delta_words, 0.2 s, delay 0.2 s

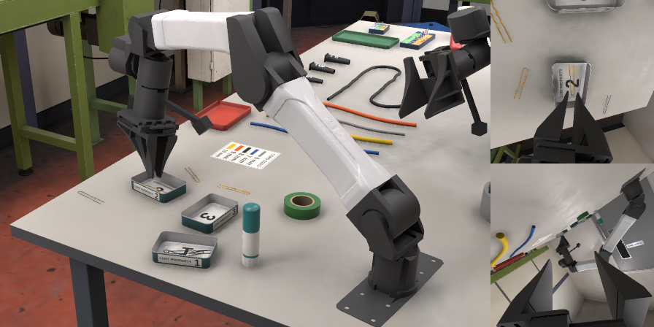R 333 467 1189, -83 27 -49, 39 -34 -85, 75. L -152 528 1054, -17 98 -11, -74 -20 -64, 14. Camera 1413, 0 44 90, 100 -1 0

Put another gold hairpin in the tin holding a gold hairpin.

R right 0 L right 30 up 16 away 20 tipaway 7 cw 8 tipleft 1 open 3
